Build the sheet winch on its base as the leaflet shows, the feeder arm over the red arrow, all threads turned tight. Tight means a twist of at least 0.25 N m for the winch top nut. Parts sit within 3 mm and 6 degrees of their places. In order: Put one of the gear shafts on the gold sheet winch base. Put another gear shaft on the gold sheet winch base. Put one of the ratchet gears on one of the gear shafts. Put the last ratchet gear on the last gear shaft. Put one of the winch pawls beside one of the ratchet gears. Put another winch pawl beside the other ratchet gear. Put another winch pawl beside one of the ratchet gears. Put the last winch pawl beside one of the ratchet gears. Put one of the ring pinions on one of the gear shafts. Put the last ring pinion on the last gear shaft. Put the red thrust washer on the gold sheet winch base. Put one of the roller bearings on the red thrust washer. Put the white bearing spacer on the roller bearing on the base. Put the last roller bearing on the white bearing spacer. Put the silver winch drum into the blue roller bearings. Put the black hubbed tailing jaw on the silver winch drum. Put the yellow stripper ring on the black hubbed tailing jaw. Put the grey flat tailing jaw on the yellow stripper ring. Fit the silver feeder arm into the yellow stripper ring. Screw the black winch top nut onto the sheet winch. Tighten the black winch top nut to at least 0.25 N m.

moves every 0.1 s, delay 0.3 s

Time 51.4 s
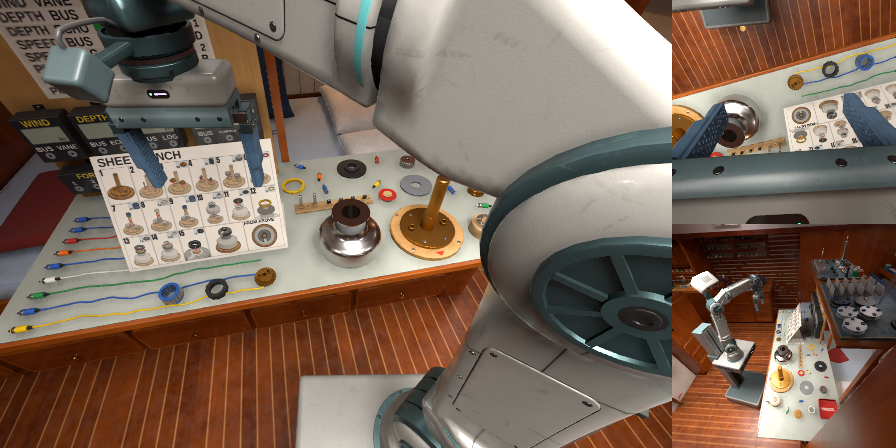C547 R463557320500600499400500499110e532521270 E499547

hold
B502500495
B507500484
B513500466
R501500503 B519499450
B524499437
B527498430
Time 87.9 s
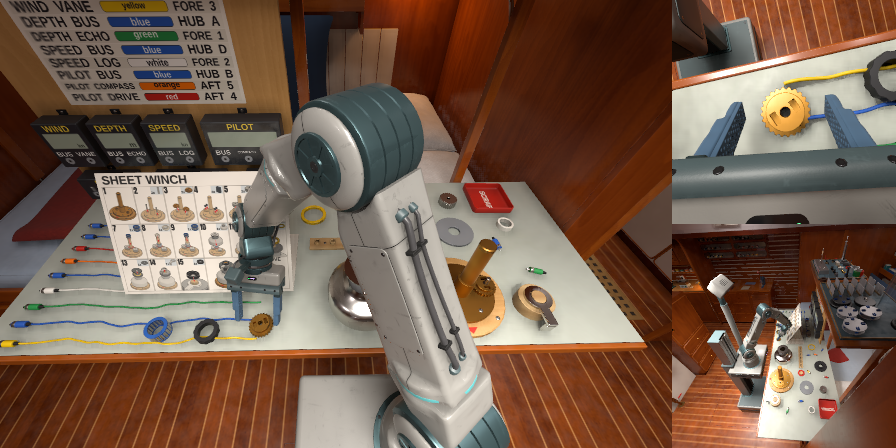C547 R458655318495587450401500512075e506537308 E499547

R500504501
hold
hold
R500500500500500501460
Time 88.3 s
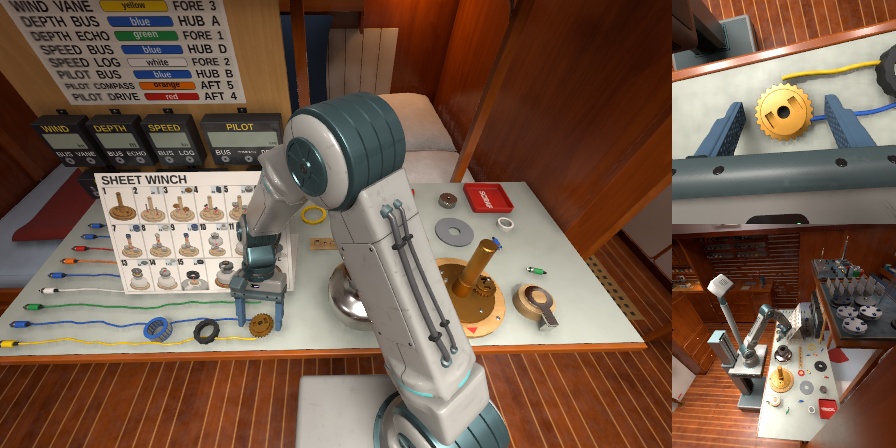C547 R459661318495586450401501512075e503541312 E499547

R500500500500500501460
R501499500500500500460
R500499500500500500490
R501497499500500500490
R505485498500499500490
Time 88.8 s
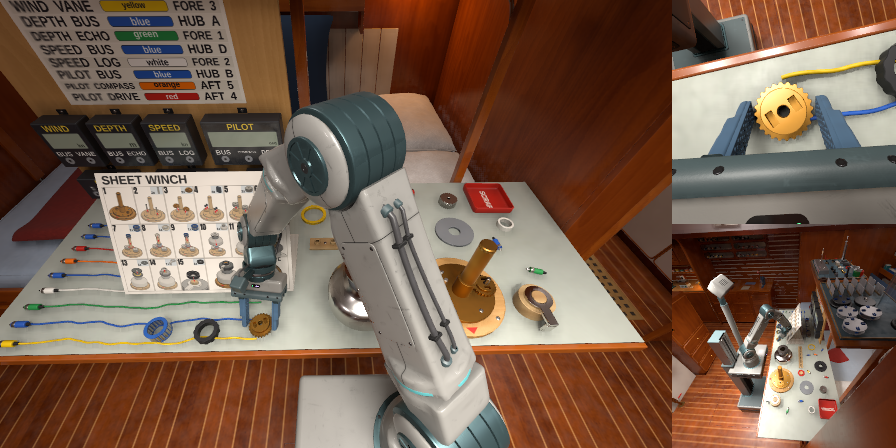C547 R459661318494586450401500512055e504541312 E499547

R511472497501496500500
R527469493500492500500
R542474488500488499500
R550478487500485499500
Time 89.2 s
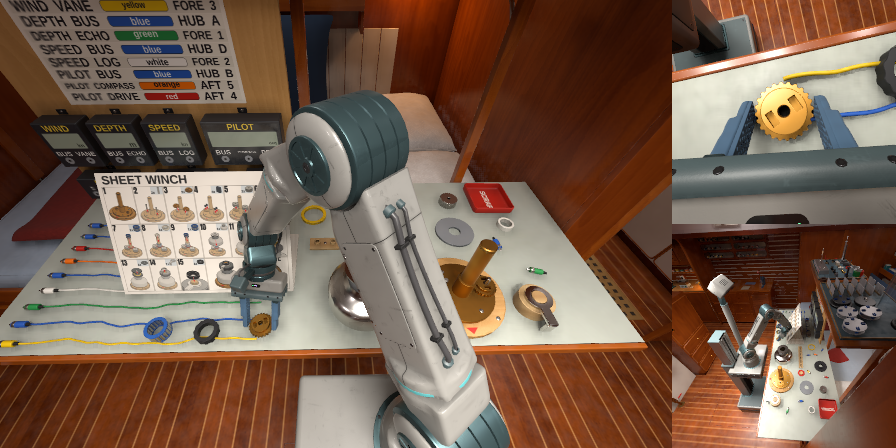C547 R459659318494586450401500511055e505539310 E499547

R551479487500484500500
R551480487499484500500
R551480487499484499500
R552481489500484499500
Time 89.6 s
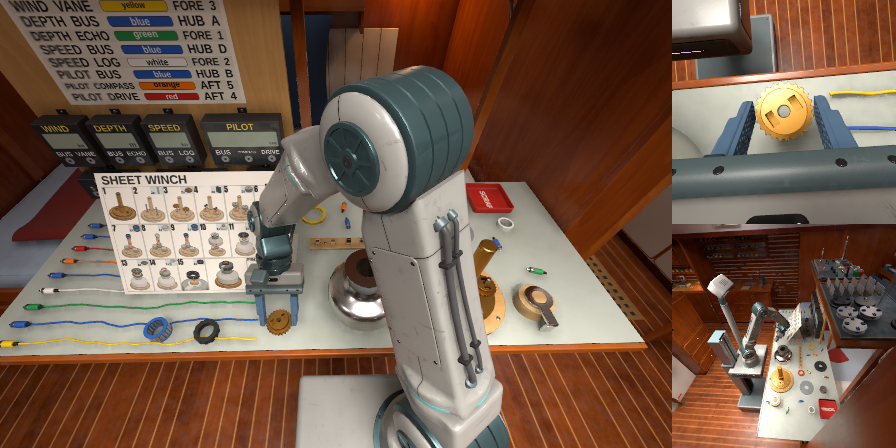C547 R474648314502587451400500496055e514531300 E499547

R553482493500484499500
R554485498500484499500
R555487503500483499500
R555489508500482499500
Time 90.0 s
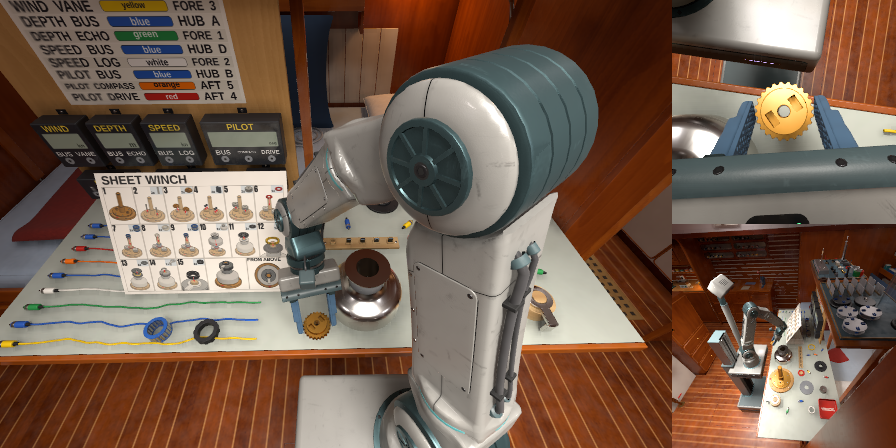C547 R492641309512587452403500476055e525525288 E499547

R554492513500482499500
R553495519500483499500
R551498524500483499500
R549500529500484499500
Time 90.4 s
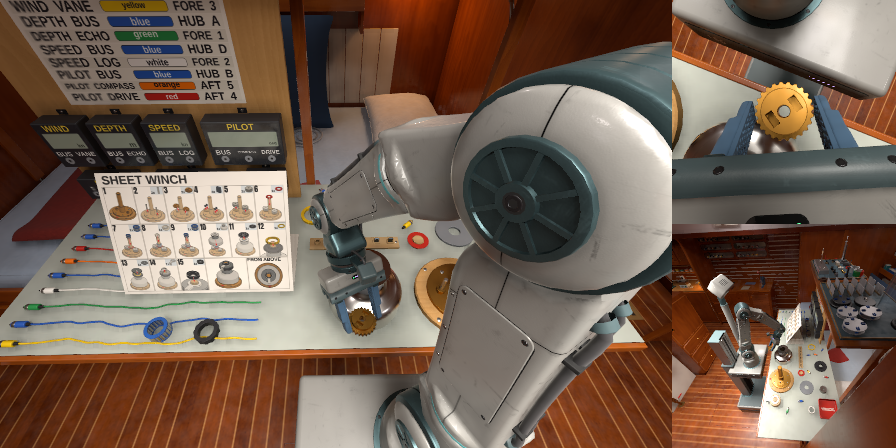C547 R518634309524587457413500451055e533522278 E499547

R547502532500484499500
R547504533500484500500
R546504533500484500500
R544504532500485499500
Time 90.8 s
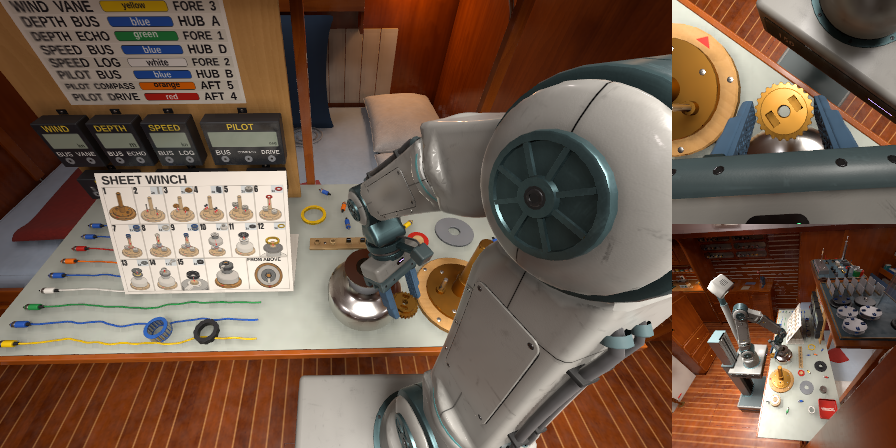C547 R537633317533587463425500434055e535521277 E499547

R539505529500486499500
R528510522501490499500
R517514513501494500500
R507511506
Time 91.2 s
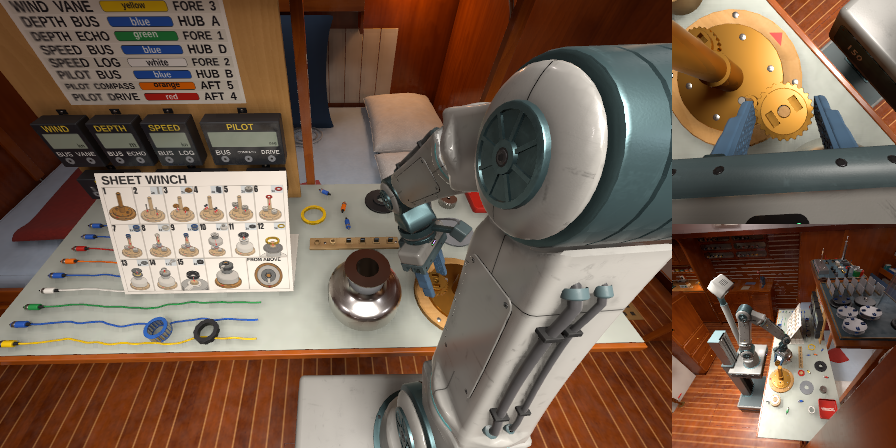C547 R558635331541587471443499418055e536523284 E499547

R502504502500499500500
R500500500
hold
hold
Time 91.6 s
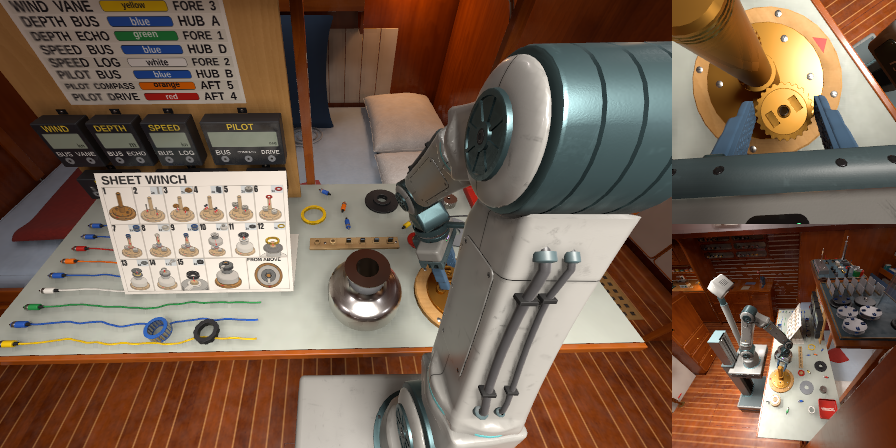C547 R566640337543587476452500412055e537524291 E499547

R500501501
R500502501
R501504501
R501506500
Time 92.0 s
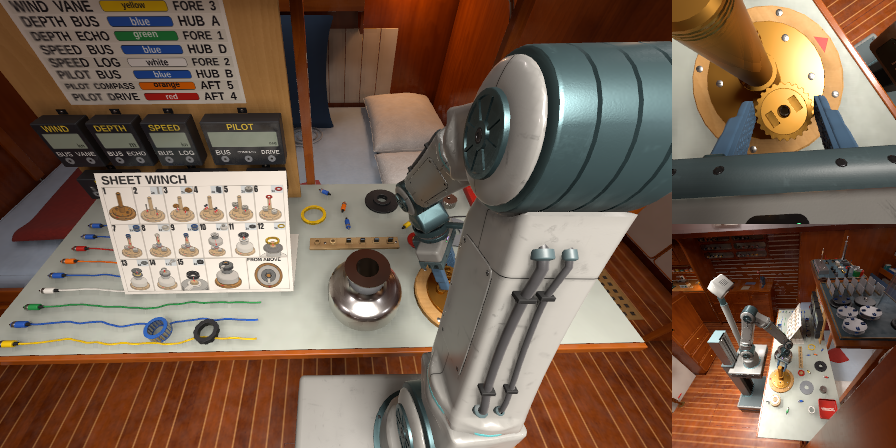C547 R566640338544587476452500412055e537524291 E499547

R500508499
R500510500
R500513500
R500515500
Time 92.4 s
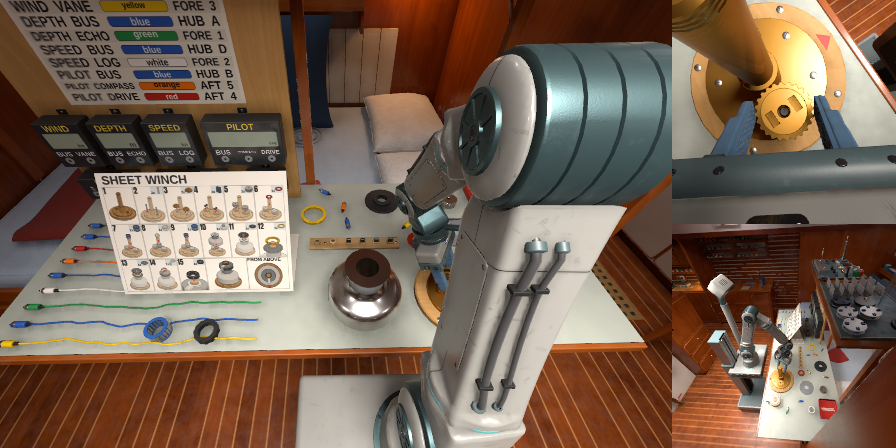C547 R567642338544587476452500412055e537525293 E499547

R500515499
R499512500
R500509500
R500505500
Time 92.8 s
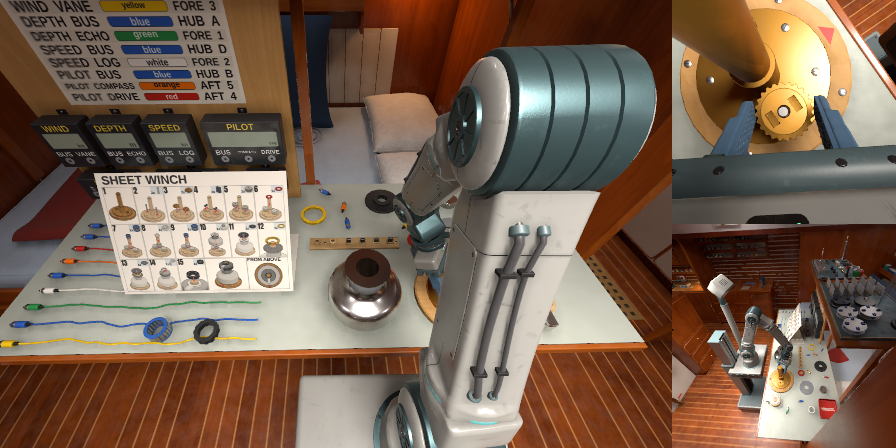C547 R567648338544587476452500412055e536526298 E499547

R500502500
hold
hold
R500501500500501500513
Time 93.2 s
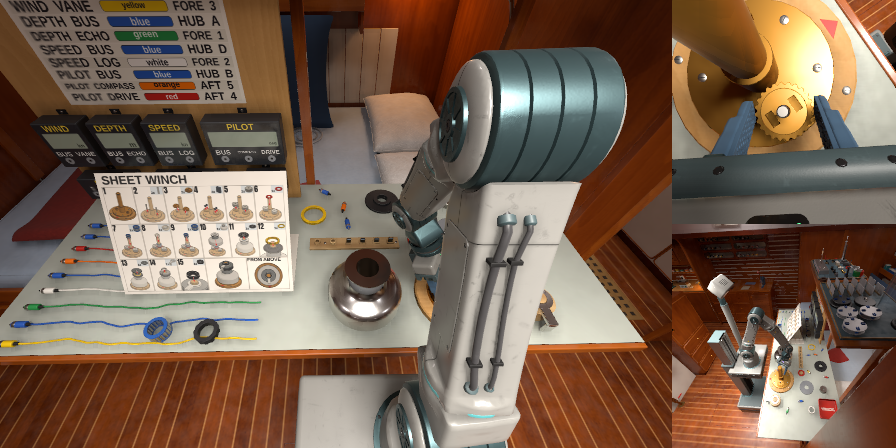C547 R567652338544587476452500412055e536528301 E499547

hold
R500501500
hold
R500500500
hold
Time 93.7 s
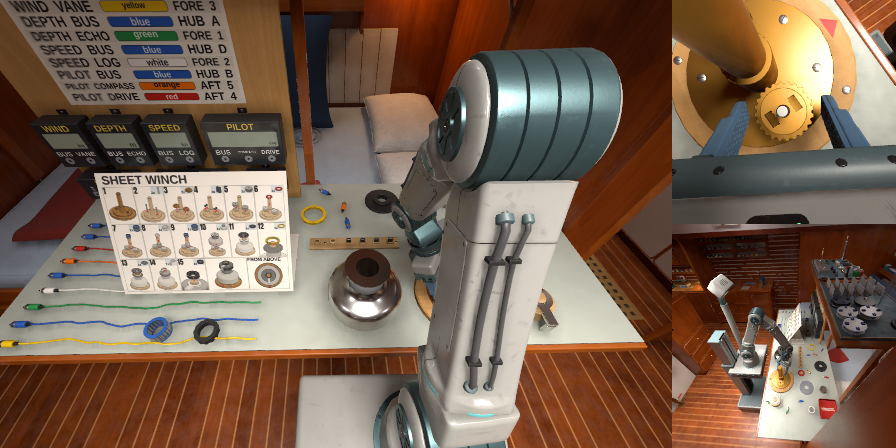C547 R567652338544586475451500413068e536528302 E499547

hold
R492487507500502500500
R484475514500505499500
R481477520499511498500
R483489523497516497500
R486498526496519496500
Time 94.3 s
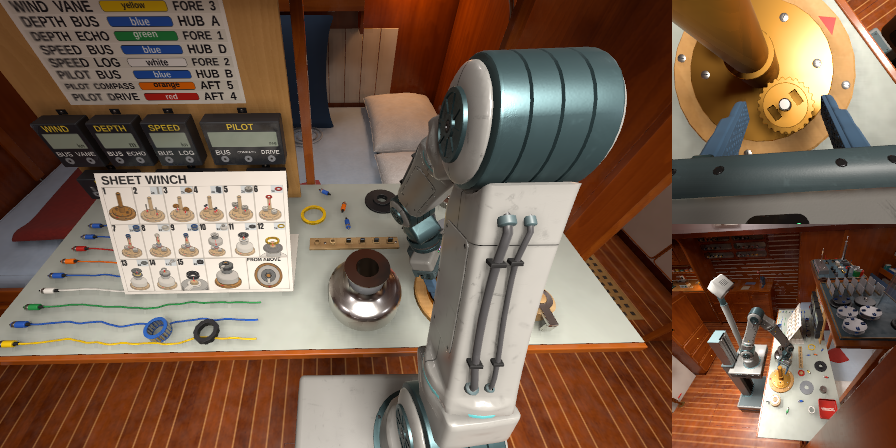C547 R564648340543587475450500414068e536528301 E499547

R487501525496519496500
R487502523497519497500
R487502524497519497500
R488502524496519498500
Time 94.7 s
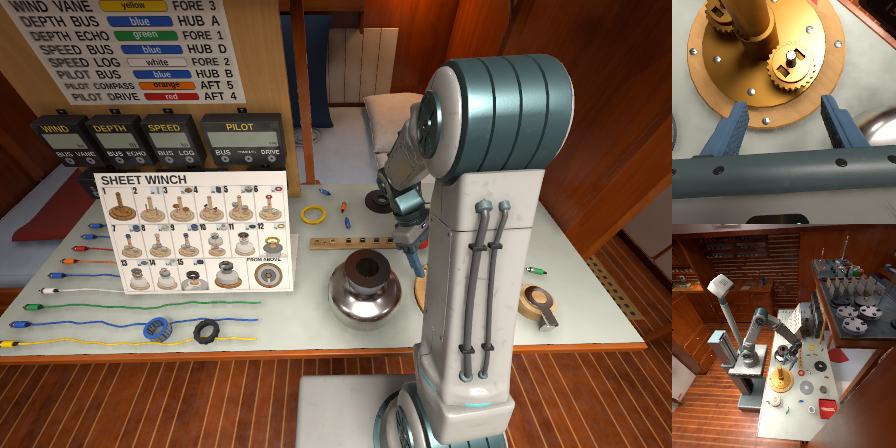C547 R558644349540583462431500427068e533531308 E499547

R487502524496519498500
R487502524496519498500
R487502524495519498500
R487503524495519499500
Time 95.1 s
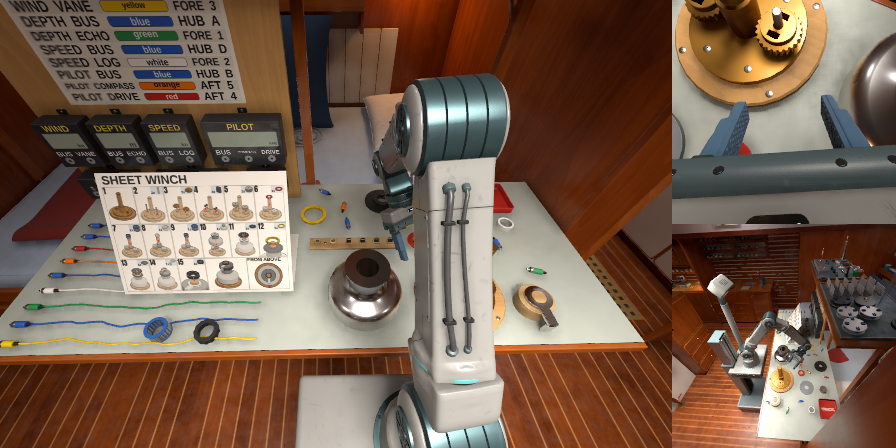C547 R552645359531579448414500449068e532539321 E499547

R486503525496519499500
R486503524496518499500
R487505522496517500500
R491512516497513500500
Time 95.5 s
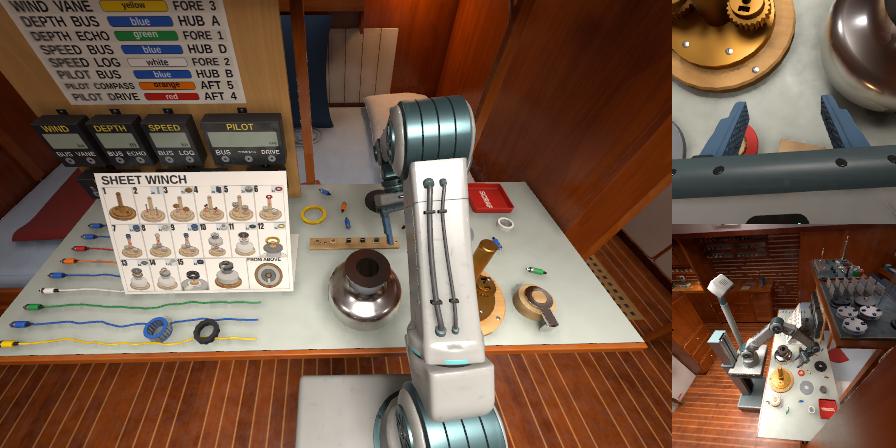C547 R546646370517575436403500474068e531550333 E499547

R495517510498508500500
R497512505499504500500
hold
hold
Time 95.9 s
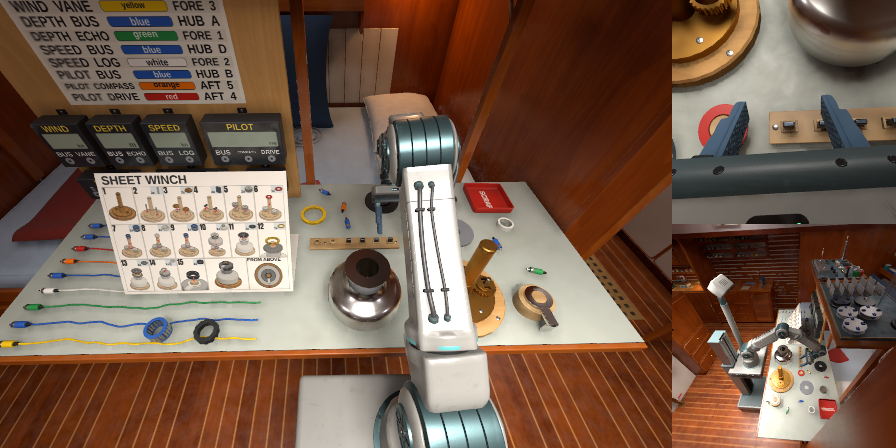C547 R541649378503571430400500496068e532561343 E499547

R500500499
R500501500500500500460
R500502500500500500460
R500502499500500500473
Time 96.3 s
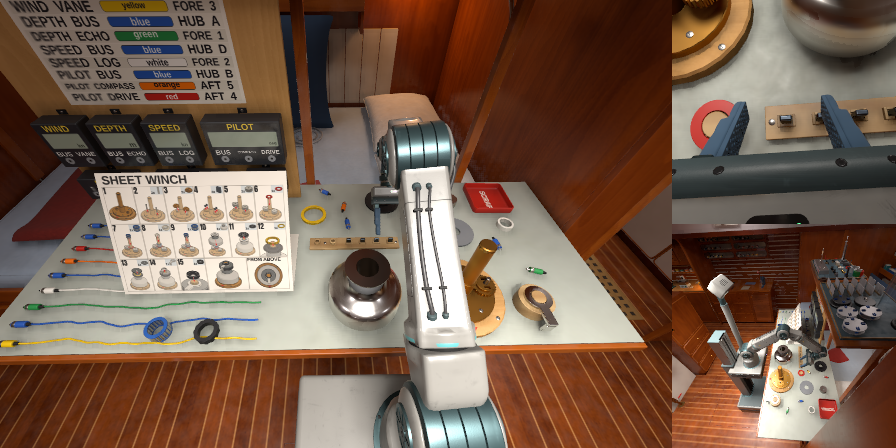C547 R541651379502571429400500498068e533564345 E499547

R500502499
R500503500
R500503500
R500504500
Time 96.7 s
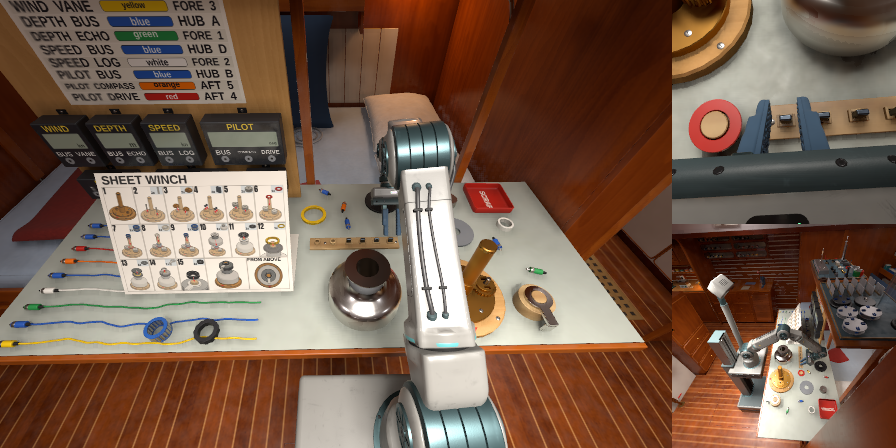C547 R541652379502571429400500498024e533564345 E499547

R500509499
R500513499
R500510500
hold
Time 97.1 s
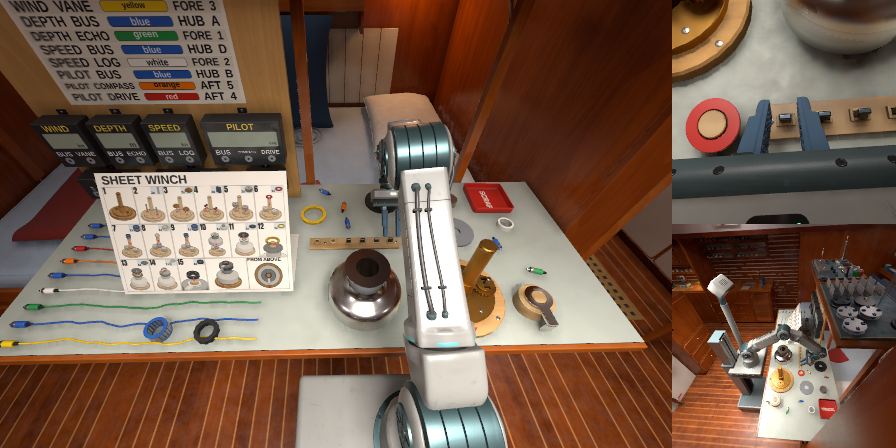C547 R541654379502571429400500498024e533565345 E499547

hold
hold
R500500500500500500485
hold
hold
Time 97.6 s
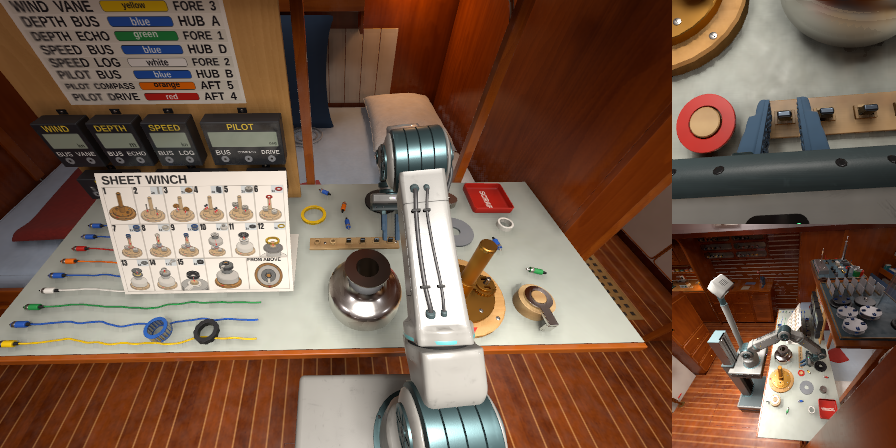C547 R541657379502571429400500498024e533567346 E499547

hold
R501496500
R501491500
R501483499e497491495
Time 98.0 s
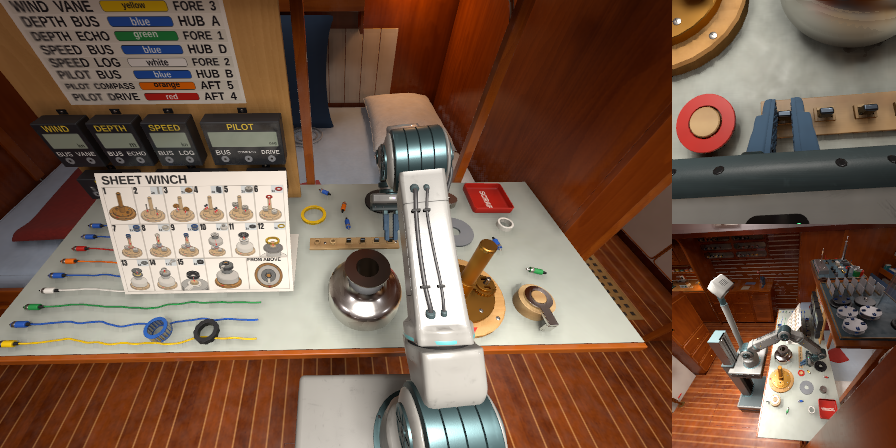C547 R541657379502571429400500498013e533567346 E499547

R501475497
R507474488
R518479472
R526485460
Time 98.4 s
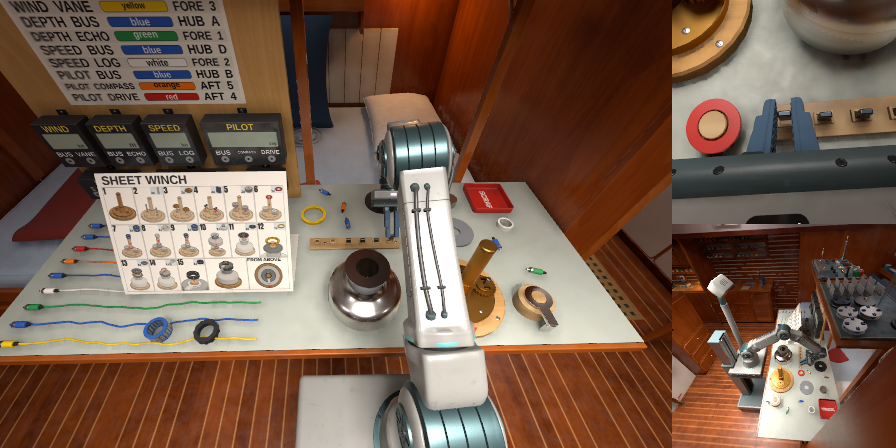C547 R541652378501571429400500498013e532565345 E499547

R528487455
R529488454
R529489455
R528490456
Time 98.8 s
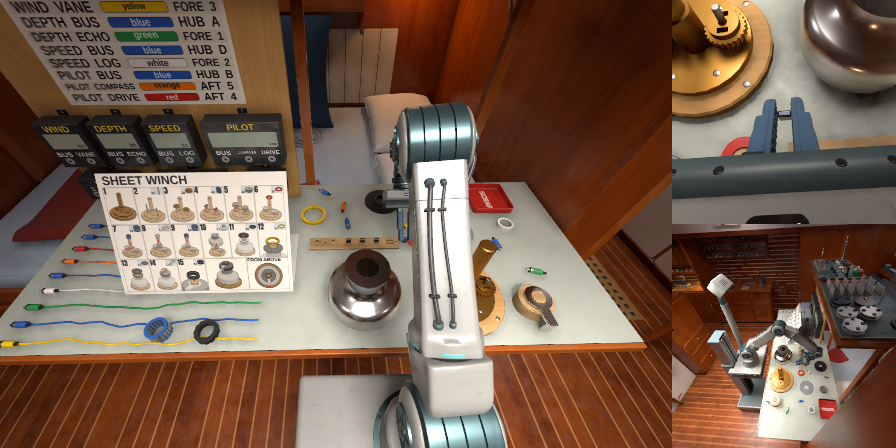C547 R549644366501571430400500498013e535554337 E499547

R527491458
R521498466499499500500
R514509479
R506514491
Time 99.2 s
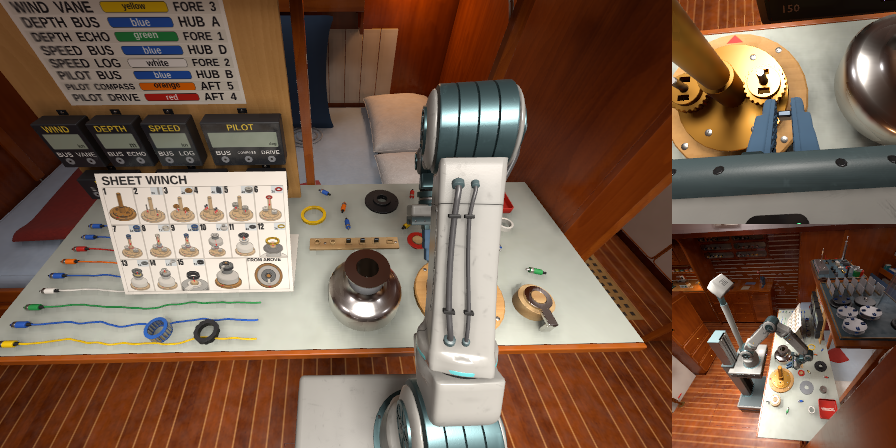C547 R560640347501571430400500498013e539542325 E499547

hold
R501502499
hold
hold
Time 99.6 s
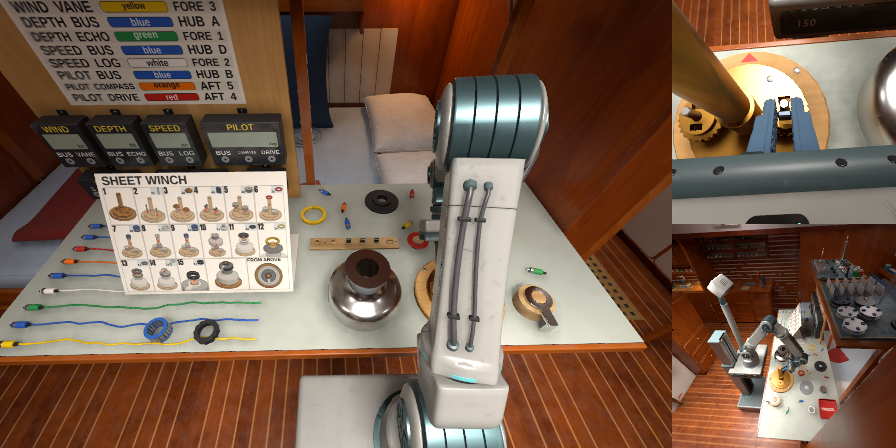C547 R566643339502570429400500497013e541539321 E499547

R499503501
R499505501
R500507501
R501507501
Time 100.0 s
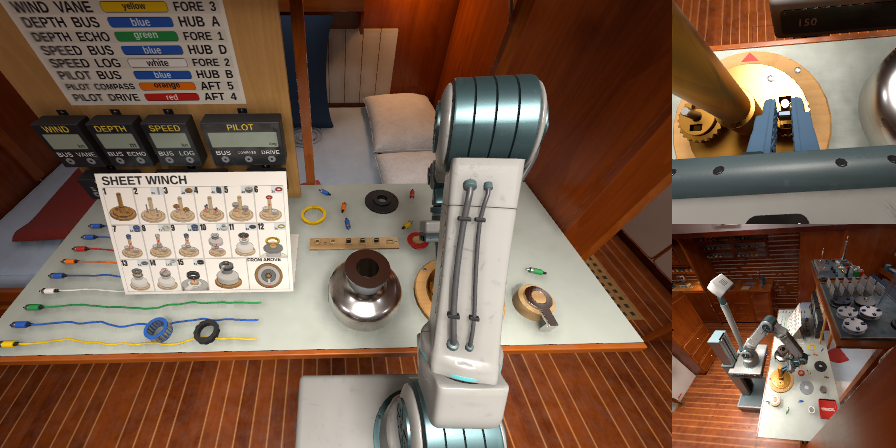C547 R566643339502570429400500497013e541540322 E499547

R500505500501500500500
hold
hold
hold
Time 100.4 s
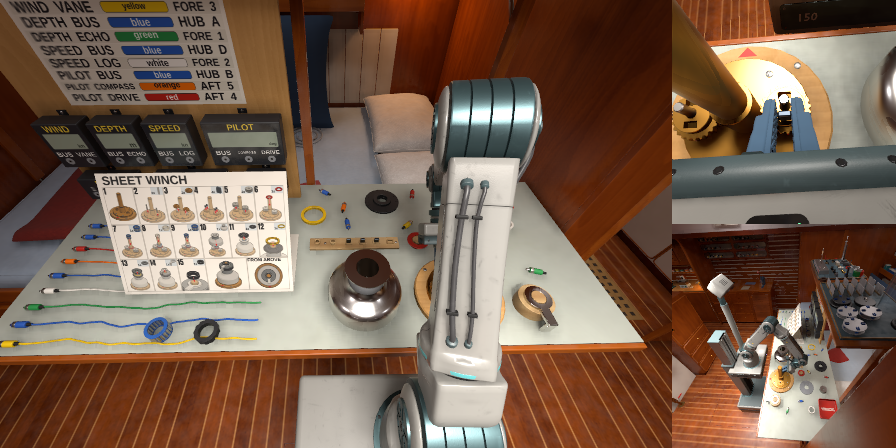C547 R566646340502570429400500497013e542541324 E499547

R500501500
R500502500
R500503500
R501503500
R501502500
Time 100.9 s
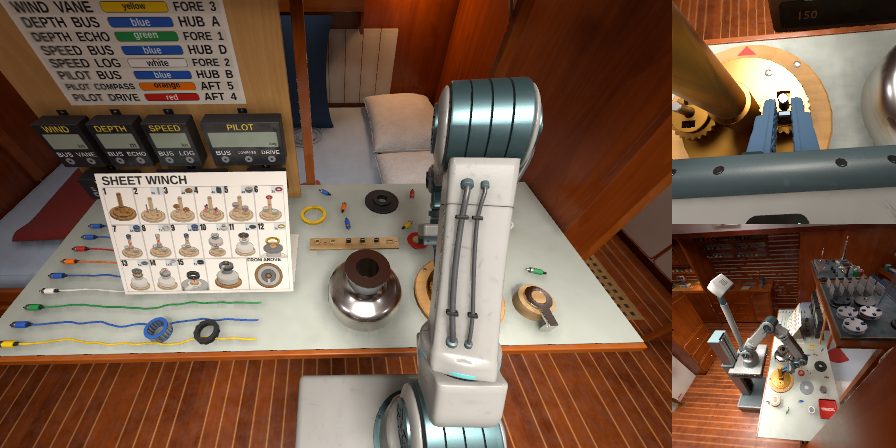C547 R566646340502571430400500497013e542541324 E499547

R500501500
hold
hold
R500501500500500500511
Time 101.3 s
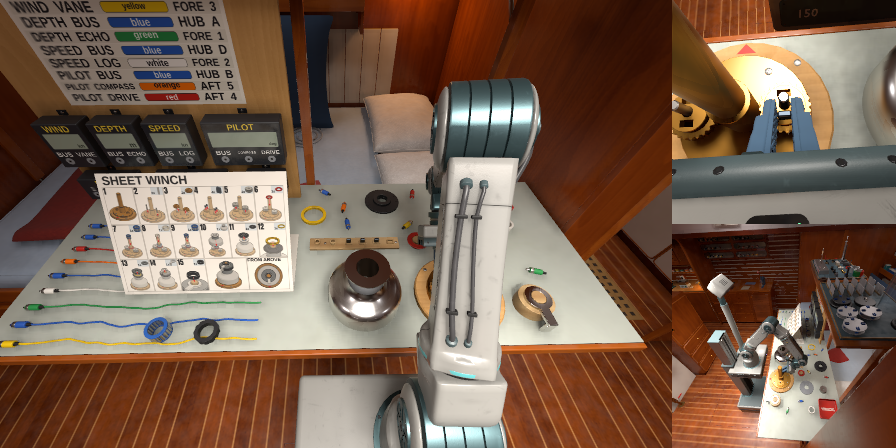C547 R566647340502571429400500497013e542541324 E499547

hold
hold
hold
hold
hold
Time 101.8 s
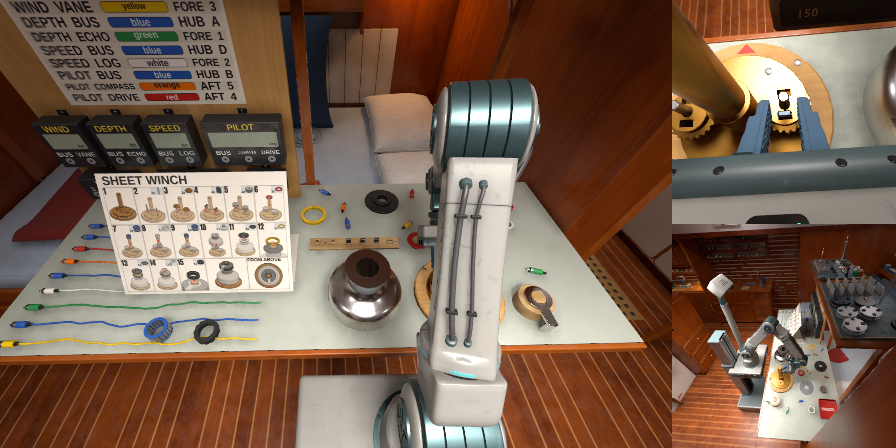C547 R566647340502571429400500497024e542541324 E499547

R497490513
R493481526
R482484534
R471494537
R463502538
R460506538
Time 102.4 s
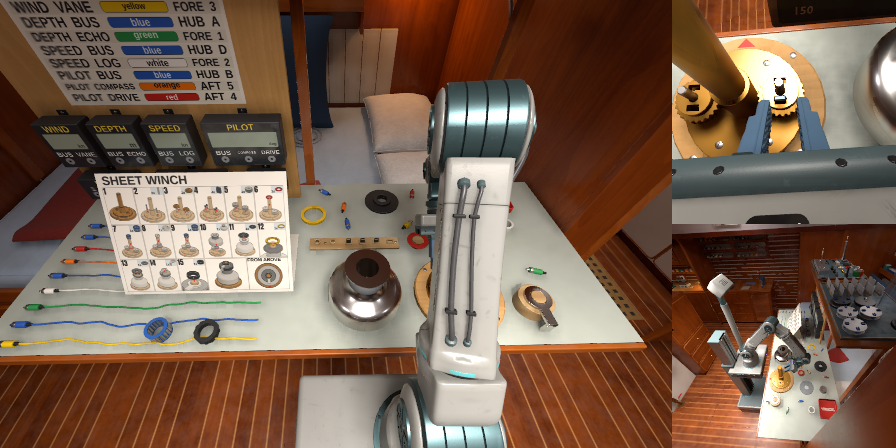C547 R564642347502571430400500497024e541542325 E499547

R460508537
R460508536500501500500
R461508535
R465509532
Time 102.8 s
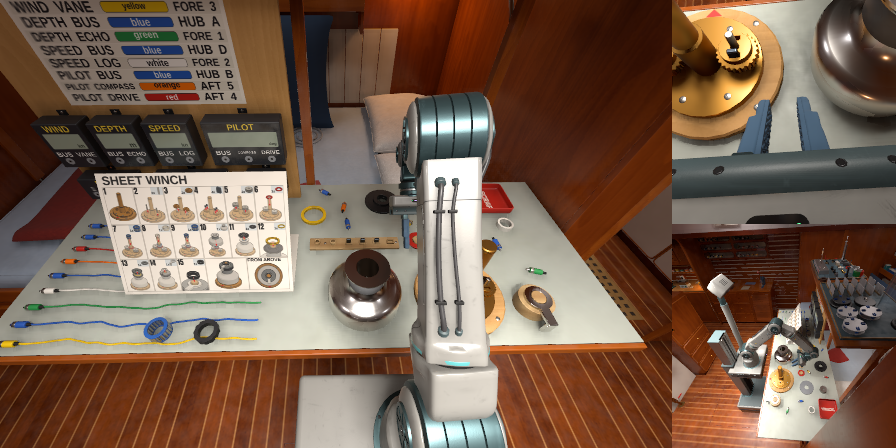C547 R548643363502571429400500497024e536548332 E499547

R476515522
R487519512
R495514504
hold
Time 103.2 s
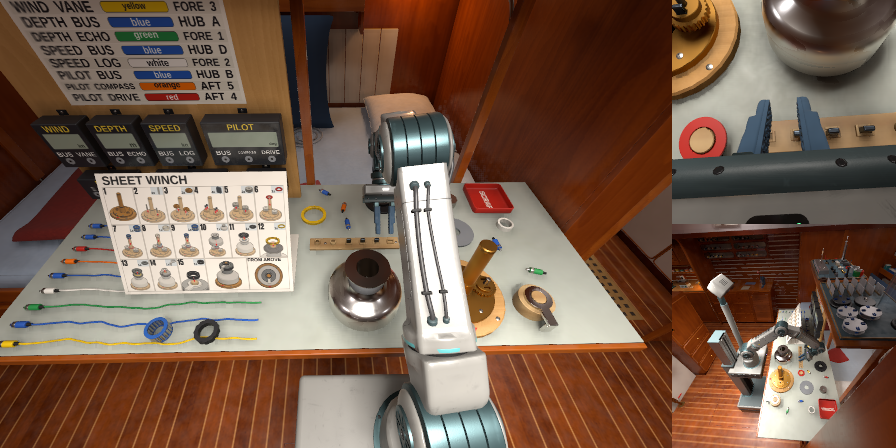C547 R533647377502571429400500498024e530559341 E499547

hold
hold
hold
hold
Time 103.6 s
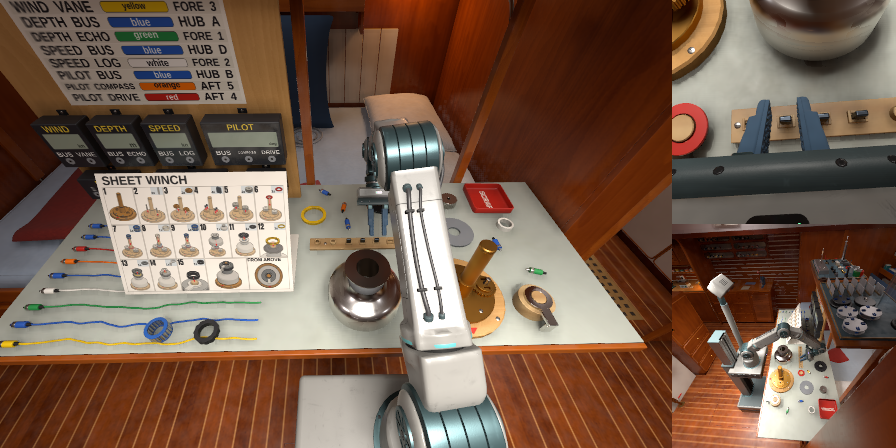C547 R531652378502571429400500498024e528564344 E499547

R500506500
R500512500
R500514500
R500511500
R500506500
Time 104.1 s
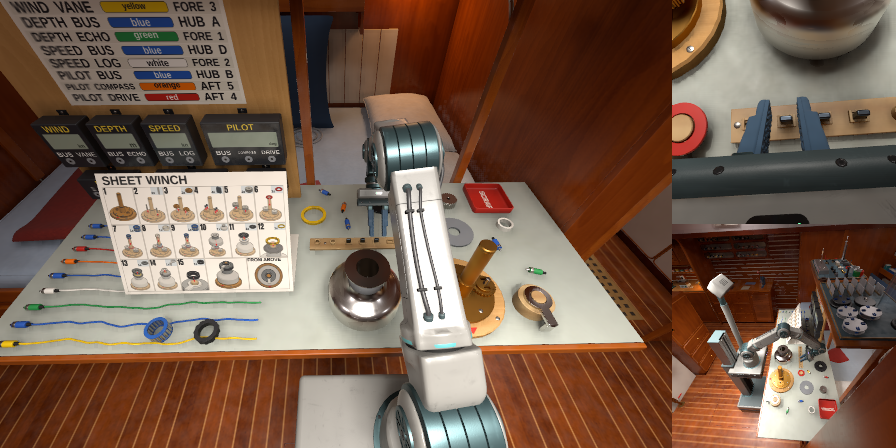C547 R531653378502571429400500498024e528564345 E499547

hold
hold
hold
R500500500500500500485
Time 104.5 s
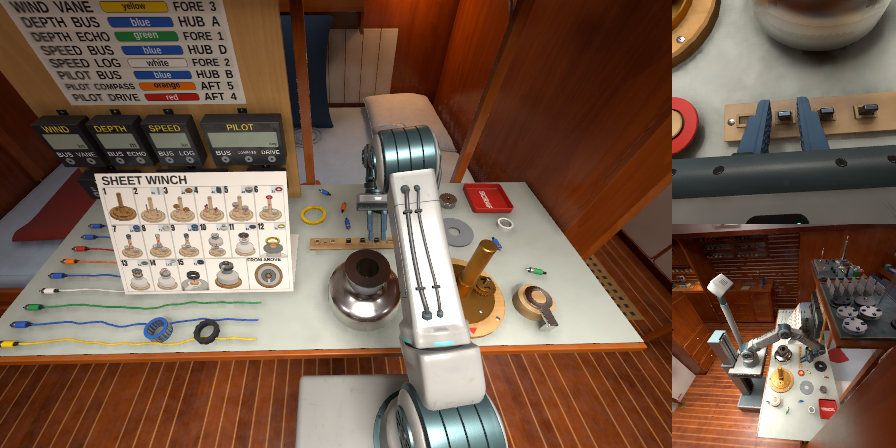C547 R531657378502571429400500498024e528567346 E499547

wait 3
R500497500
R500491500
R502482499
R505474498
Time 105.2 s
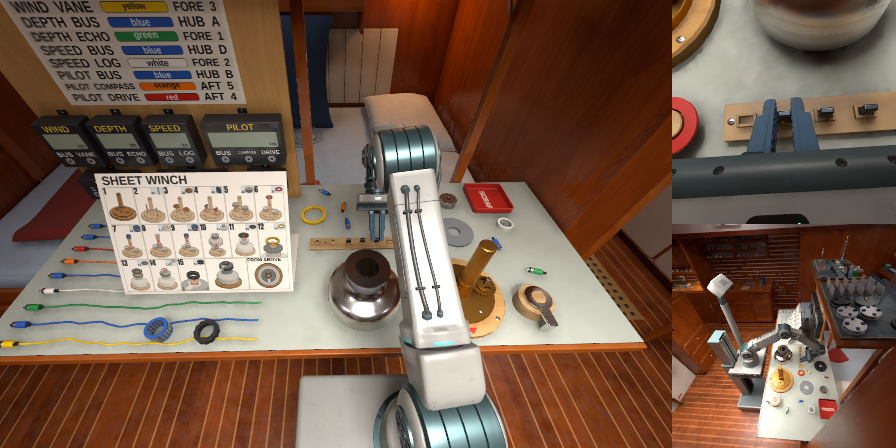C547 R531657378502571429400500498013e528567346 E499547

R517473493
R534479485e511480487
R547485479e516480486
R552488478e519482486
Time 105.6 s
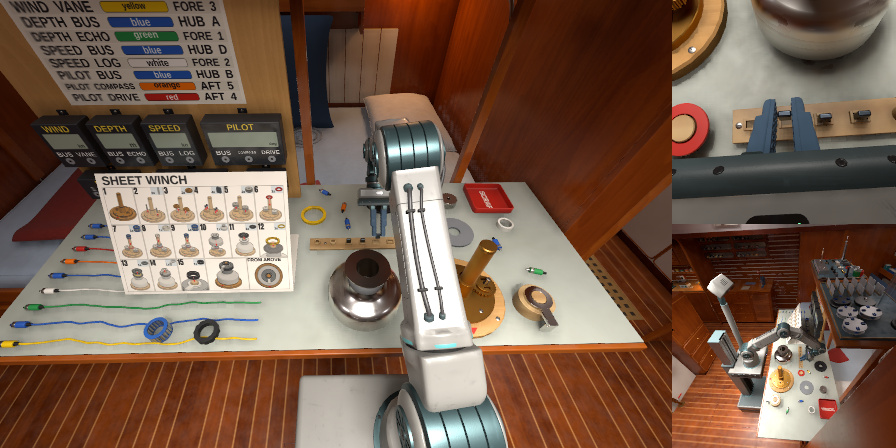C547 R532651378502571429400500498014e529563344 E499547

R552488478
R552488479
R551488478
R551489477
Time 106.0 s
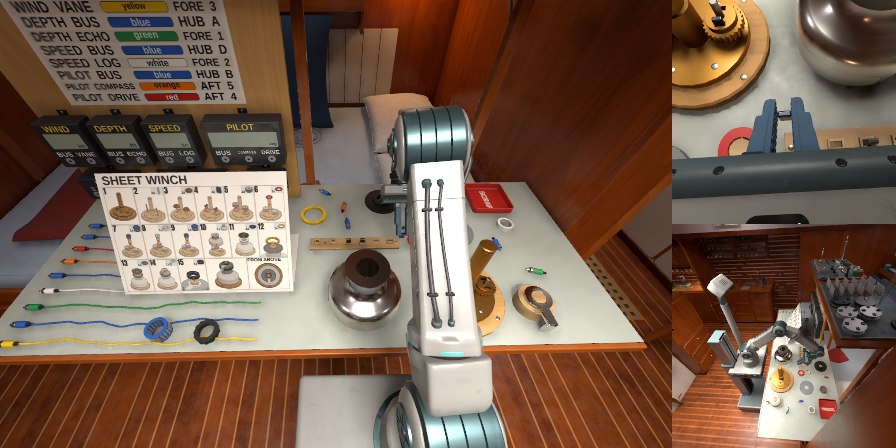C547 R549643371501571429400500498013e535555338 E499547

R549490473
R545493467
R539498462
R532502459
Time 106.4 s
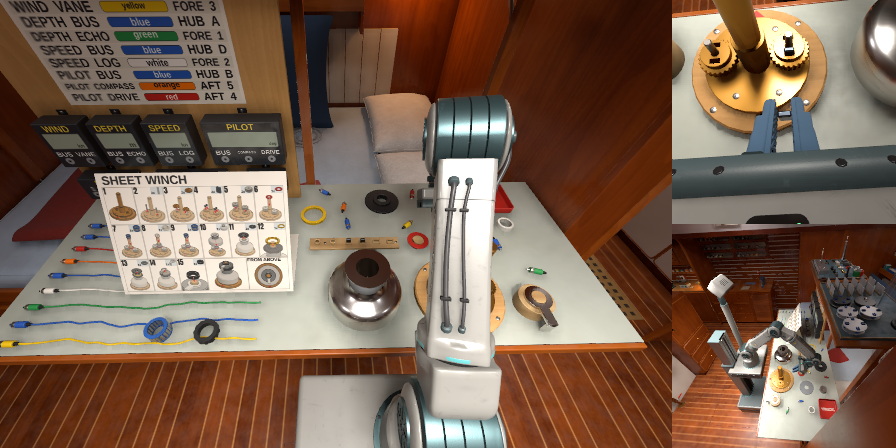C547 R570638361501571429400500498013e544549333 E499547

R522509466
R513516479
R506517491
R502510497
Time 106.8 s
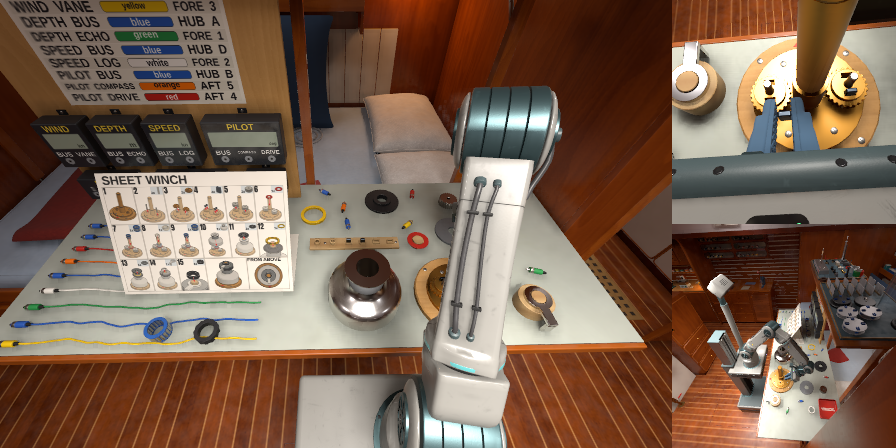C547 R587637346501571429400500498013e550543326 E499547

hold
hold
hold
R500502501
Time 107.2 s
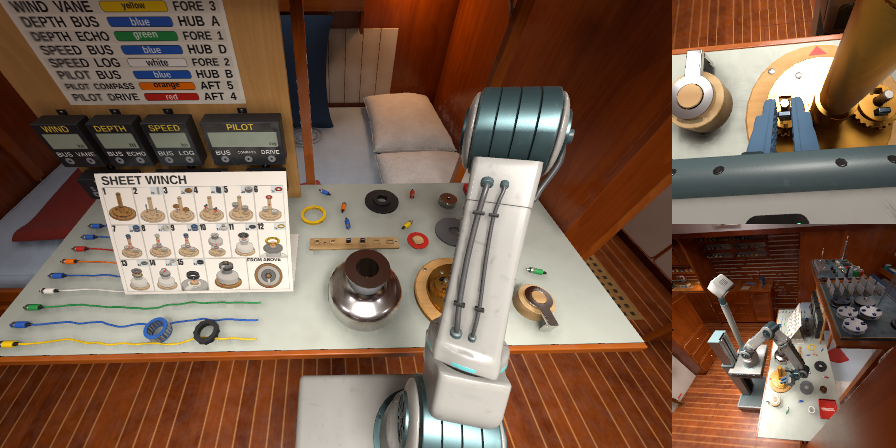C547 R591643340501571429400500498013e552544326 E499547

R499505501500501500500
R499507501
R500507501
hold
